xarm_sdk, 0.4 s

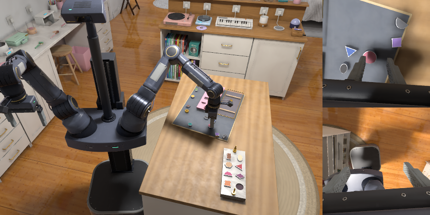R 396 -203 1284, 0 0 -100, 0 -100 0, 110. L 65 620 946, 2 5 -100, 96 -29 0, 42. Base. Camera 1144 317 1983, -76 1 -65, 2 100 -1
right.set_servo_cartesian([395.6, -203.1, 1284.3, 180.0, 0.1, -0.1])
right.set_gripper_position(850)
left.set_servo_cartesian([65.4, 620.0, 946.3, 179.8, -3.2, 73.4])
left.set_gripper_position(327)
base.move(0.0, 0.0, 0.0)

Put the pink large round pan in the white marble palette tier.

right.set_servo_cartesian([395.4, -203.1, 1284.4, 180.0, 0.0, -0.1])
left.set_servo_cartesian([48.3, 619.5, 935.8, 179.9, -3.4, 72.9])
base.move(0.1, 0.0, 0.0)
